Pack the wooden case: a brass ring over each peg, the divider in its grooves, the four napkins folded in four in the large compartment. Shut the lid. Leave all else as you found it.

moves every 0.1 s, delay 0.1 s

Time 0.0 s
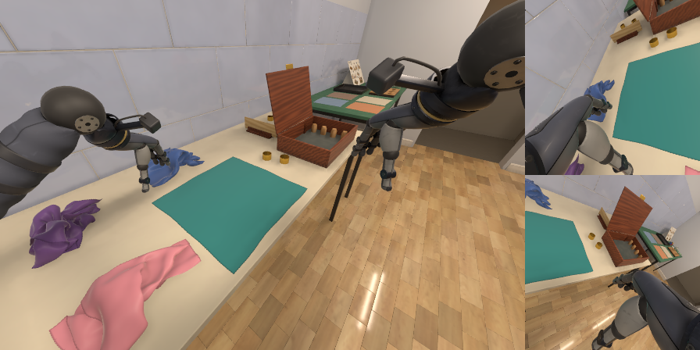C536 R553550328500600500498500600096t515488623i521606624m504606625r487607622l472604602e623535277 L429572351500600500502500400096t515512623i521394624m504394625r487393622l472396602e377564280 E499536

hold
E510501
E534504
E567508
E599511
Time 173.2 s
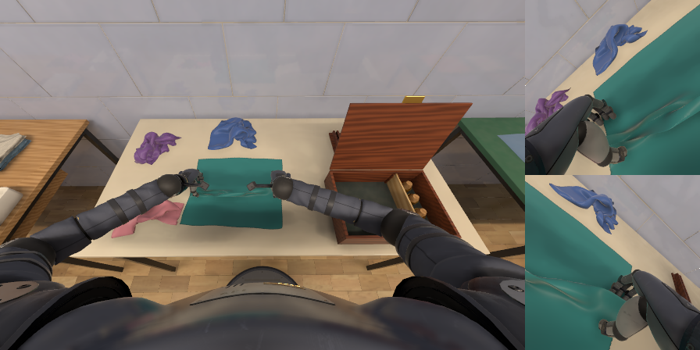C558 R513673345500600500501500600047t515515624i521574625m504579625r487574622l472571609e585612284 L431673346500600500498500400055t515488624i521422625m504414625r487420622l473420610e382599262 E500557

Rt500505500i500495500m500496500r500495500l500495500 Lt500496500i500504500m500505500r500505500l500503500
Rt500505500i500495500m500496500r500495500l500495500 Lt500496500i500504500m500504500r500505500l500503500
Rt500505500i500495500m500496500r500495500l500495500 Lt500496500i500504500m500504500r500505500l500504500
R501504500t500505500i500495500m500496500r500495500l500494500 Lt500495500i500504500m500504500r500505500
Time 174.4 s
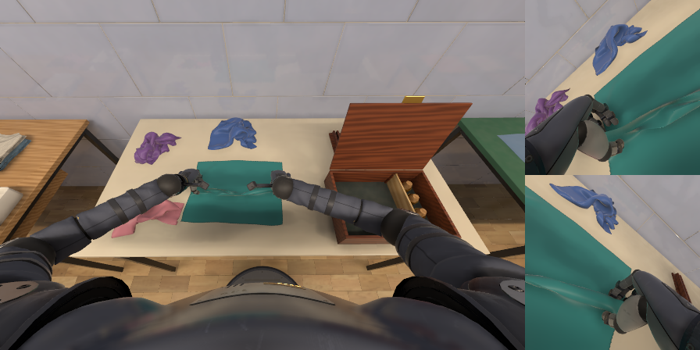C558 R513673345500600500501500600016t515529625i521557626m504564625r487555622l472550610e585612285 L432673346500600500498500400028t515475625i521436626m504429626r487439622l472435610e382599263 E500557

Rt501507500i500494500m500495500r500494500 Lt500495500i500506500m500505500r500506500l500506500
Rt501508499i500493498m500494499 Lt500494500i500506500m500505500r500506500l500506500
Rt501502499m500494500 Lt500494500i500507500m500505500r500506500l500506500
Rm500495500 Lt500494500i500506500m500505500r500506500l500506500
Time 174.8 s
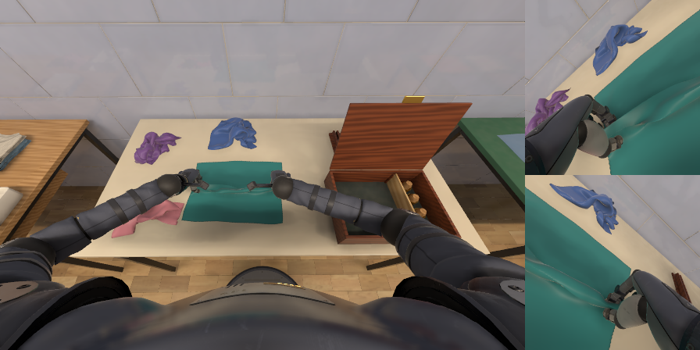C558 R513673345500600499501501600003t514535625i521549625m504556625r487547622l472549609e585612285 L431673346500600500499500400014t515469625i521444626m504436625r487447622l472443610e382599263 E500557

Rm500495500 Lt500493500i500507499m500505500l500506500
Rm500495500 Lt500492499i500503499m500505500
Rm500495500 Lt500496499m500505500l501503499
Rt501504499i500499500m501500500 Lm500506500
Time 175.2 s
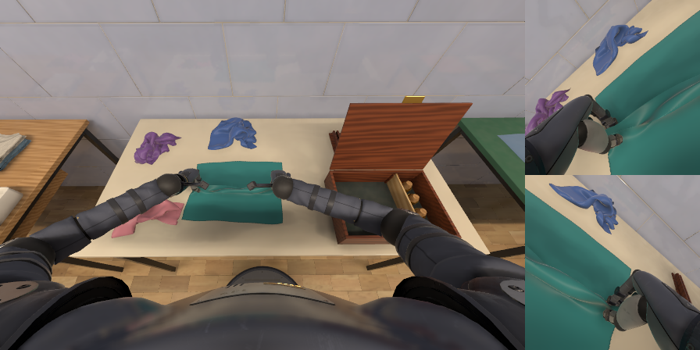C558 R513673345500600500501500600001t514533625i521546624m504551625r487547622l472549609e585612285 L432673346500600500499500400008t515467626i521447626m504442626r487452622l472450610e382599263 E500557

Rt502518495i499494497m501497498 Lm500506500
Rt504530488i498487494m501494496 Lm500506499
Rt505537482i497482490m500491495 Lm500506499
Rm500493496 Lm500506499
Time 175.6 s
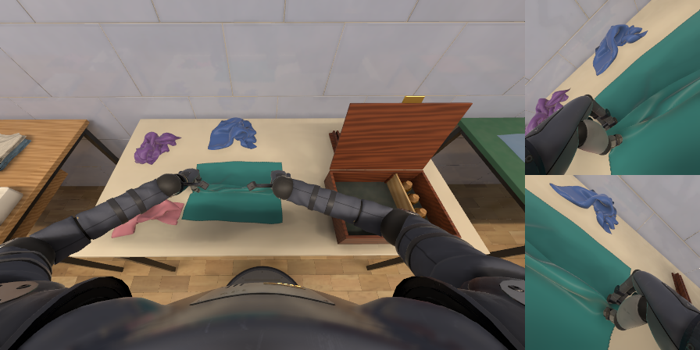C558 R513673345500600500501500600000t514536624i521548625m505549624r487547622l472549609e585612285 L431673346500600500498500400005t515467625i521448626m504448626r487452622l473451609e382599263 E500557

Ri497481490 Lt501489497i499506498m500501499
Lt503476492i499513495m500504497
Lt504464484i498519491m500507495
Lt505462482i498520491m501509495
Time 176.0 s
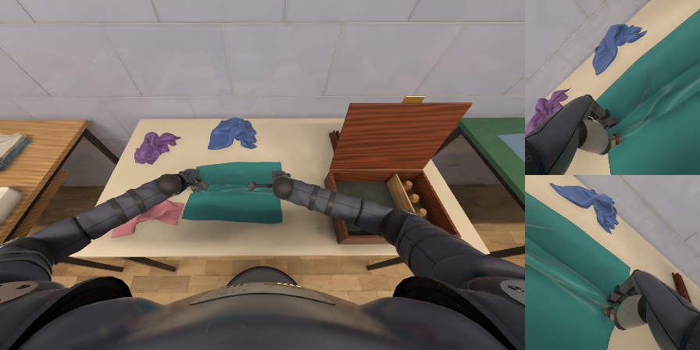C558 R513673345500600500501500600000t514537624i522548625m503548624r487547622l472549609e585612285 L431673346500600500498500400000t515465625i522449626m504449625r487452622l473451609e382599263 E500557

hold
Li497521490m501510495
Lt505463481i498521490
hold
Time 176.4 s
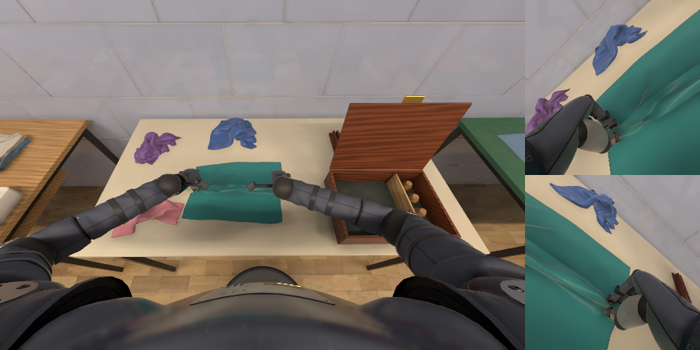C558 R513673345500600500501500600000t514537624i522548625m503548624r487547622l472549609e585612285 L432673346500600500498500400000t515464625i521449626m504449626r487452622l473451609e382599263 E500557

hold
Lm501511494
hold
hold
Lt505462481
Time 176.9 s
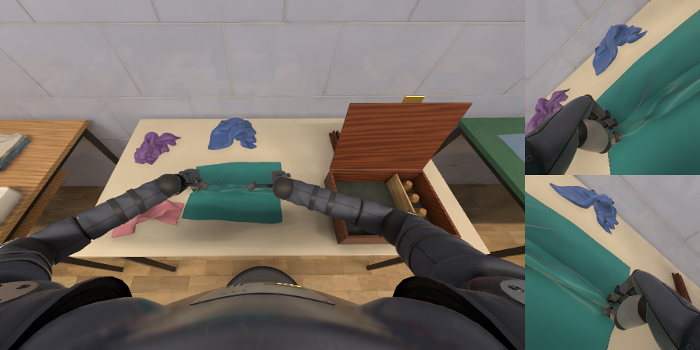C558 R513673345500600500501500600000t514537624i522548625m503548624r487547622l472549609e585612285 L432673346500600500498500400000t515464625i521449626m501449625r487452622l473451609e382599263 E500557

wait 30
R501500501 L499501500
R501495501 L499497500
R501488502e503495505 L499489501m503510495
R500481502e504493507 L499482502
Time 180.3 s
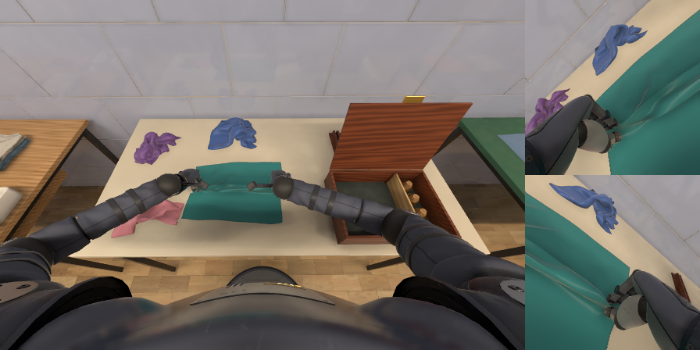C558 R513672344500600499501501600000t514538624i522548625m503549624r487547622l472549609e586611285 L432672345500600499499499400000t515464625i521449626m502450625r487452622l473451609e382598262 E500557

R500478504e503492507 L500478504
R501477507e502492508 L500477506
R501477511 L499477509
R501477514500499500500 L499477511500499500500
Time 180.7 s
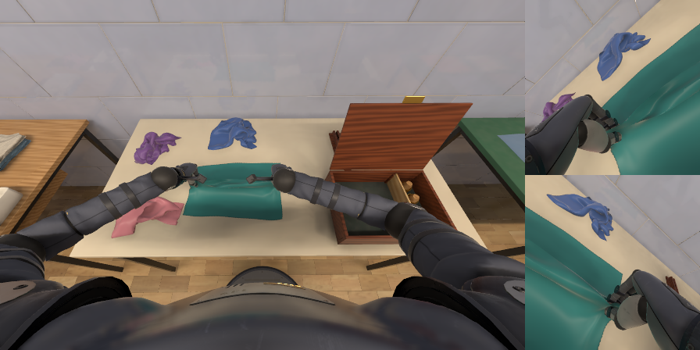C558 R513663346500600500501500600000t514538624i522548625m503549624r487547622l472549609e587609288 L431664347500600500499500400000t515464625i521449626m502449625r487452622l473451609e380595263 E500557

R500477515 L499476512
R501477514 L499477512
R501476513500499500500 L499477512500499500500
R501476513 L499476512e499491510
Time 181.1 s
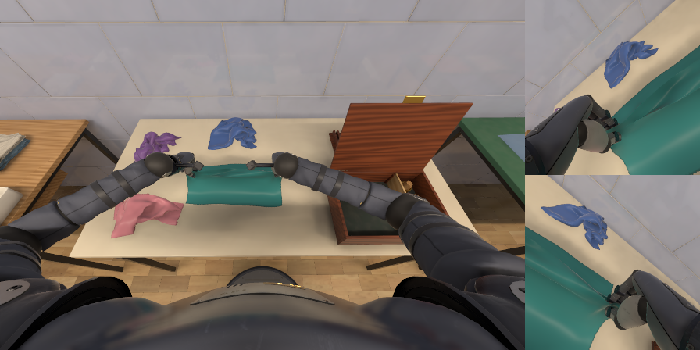C558 R513653352500600500500500600000t514538624i522548625m503549624r487547622l472549609e586605292 L431653352500600500499500400000t515463625i522448626m502449625r487452622l473451609e379592266 E500557

R501477514 L499476512e499490510
R501477514500499500500 L498477512500499500500e500492509
R501477514 L498477512
R501477514 L498476512
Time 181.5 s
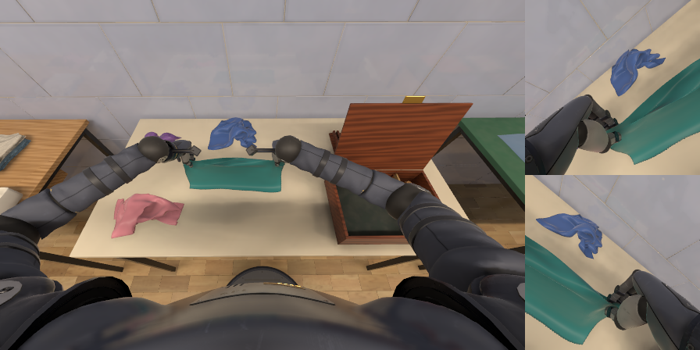C558 R513643358500600500499500600000t514538623i522548625m503549624r487547622l472549609e586600296 L431643357500600500501500400000t515463625i522448626m502449625r487452622l473451609e379588270 E500557

R502478514500499500500e499487511 L498477512500499500500
R502479513e500487510 L499479511
R502484510e499490508 L499484509
R502489506 L498489506
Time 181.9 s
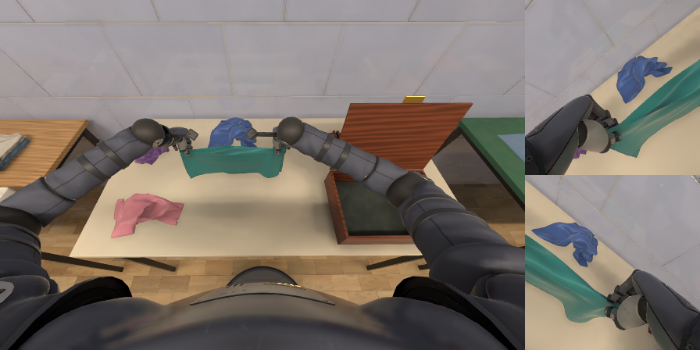C558 R513633364500600499498501600000t514538623i522548625m503549624r487547622l472549609e585595301 L430633363501600500502500400000t515463625i522448626m502449625r487452622l473451609e380586275 E500557

R501495503 L498495502
hold
hold
hold
